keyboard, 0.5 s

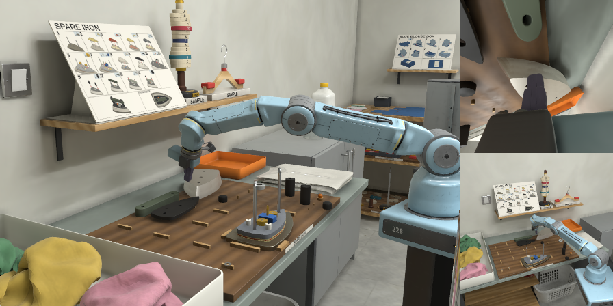R -140 427 1544, -16 93 33, -84 -30 45, 0. Base. Camera 513, 0 22 98, 100 0 0

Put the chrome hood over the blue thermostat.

> f4 s12 e2 l3
